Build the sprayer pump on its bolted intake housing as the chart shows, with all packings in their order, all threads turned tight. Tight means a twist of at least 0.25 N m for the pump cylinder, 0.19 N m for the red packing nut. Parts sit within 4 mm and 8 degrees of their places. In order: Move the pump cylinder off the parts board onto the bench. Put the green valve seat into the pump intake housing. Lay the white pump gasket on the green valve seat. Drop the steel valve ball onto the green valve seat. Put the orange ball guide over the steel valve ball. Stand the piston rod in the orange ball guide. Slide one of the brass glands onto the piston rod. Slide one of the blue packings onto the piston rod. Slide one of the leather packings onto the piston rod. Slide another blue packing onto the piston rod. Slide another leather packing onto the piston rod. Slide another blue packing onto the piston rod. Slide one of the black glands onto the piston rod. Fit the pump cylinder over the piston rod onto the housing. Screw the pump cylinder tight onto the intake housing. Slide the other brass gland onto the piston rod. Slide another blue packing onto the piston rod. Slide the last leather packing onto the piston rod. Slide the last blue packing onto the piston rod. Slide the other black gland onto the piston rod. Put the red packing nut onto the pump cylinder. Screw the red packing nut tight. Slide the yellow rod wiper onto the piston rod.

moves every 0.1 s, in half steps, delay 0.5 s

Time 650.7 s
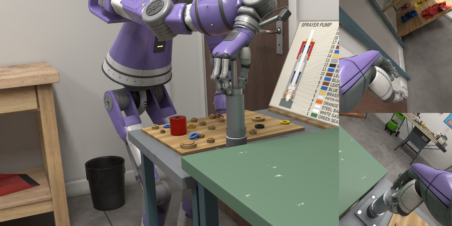C513 R532545508500600499417500445027t513525624i524568625m505567625r490543556e492504567 L566671677500600500439500579034t515478624i521428625m504429626r488428622e551551717

R499500502500390500500i500502500
R499502502502386501500
R500500500502388501500t501500500m500501500r500499504
R500498500502386500500t501500501i500501500m501501501r500498506
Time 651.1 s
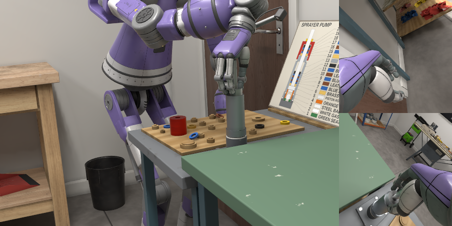C513 R533545508500600500454500411033t513521624i523570625m505569625r490543556e478512563 L566671677500600500439500579034t515478624i521428625m504429626r488428622e551551717

R500498500501388498500r500497507
R500500498501392498500t501500501r500499506
R500500498501392498500t501501500r500500504
R501498498502392500500
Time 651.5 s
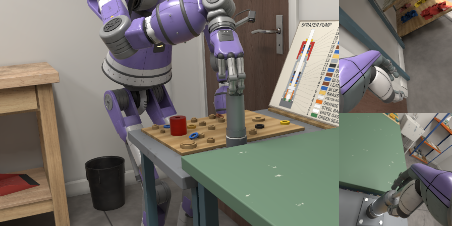C513 R532545508499600500531500405036t513520623i523572625m505571625r490542556e457514560 L566671677500600500439500579034t515478624i521428625m504429626r488428622e551551716

R501496498500400498500r500500501
R502498500500412498500r500500501
R500500498500418500500
R502500500500442500500
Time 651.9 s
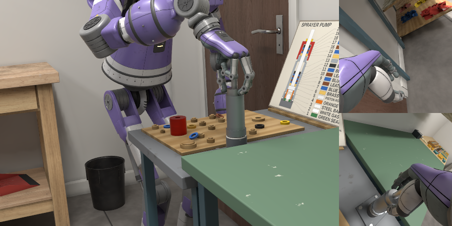C513 R532545508499600500584501446037t514520625i523573625m506572626r490540564e450510559 L566671677500600500439500579034t515478624i521428625m504429626r488428622e551551717

R502498501500474500500
hold
hold
R500502500500506500500t500501500i500499500m500498500
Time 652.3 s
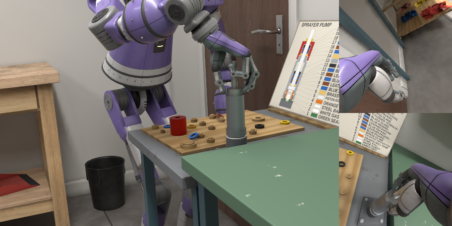C513 R532545508500600500598500519036t515521624i523573625m506572626r490540566e464503557 L566671677500600500439500579034t515478624i521428625m504429626r488428622e551551717

R500502500500512500500t500505500i500495500m500494500
R498502500500518500500
R498500499498528500500t500504500i500495500m500494500
R500502498500558500500t501504499i500498499m500497498e432530500
